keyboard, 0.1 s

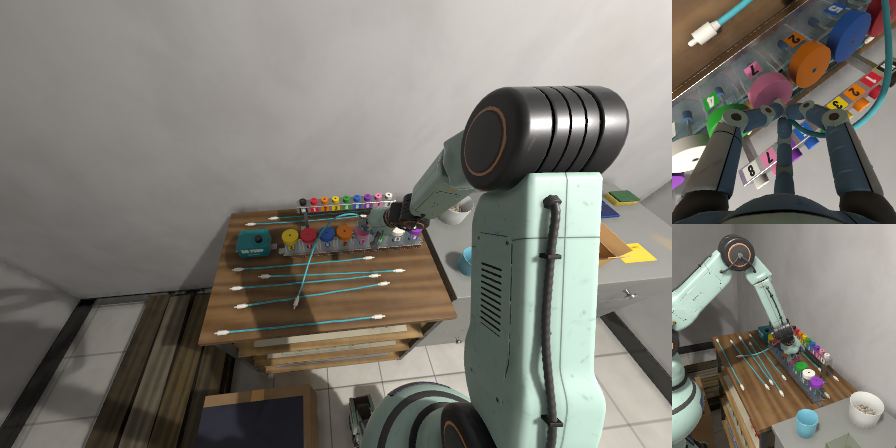R 100 625 521, -41 78 47, -51 -62 60, 5, tips 0 -10 146, 9 6 143, -9 6 143. Base. Head -6 50. Camera 1552, 0 76 64, 100 0 0

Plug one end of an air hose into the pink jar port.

> f2 z3 thumb 0 -3 1
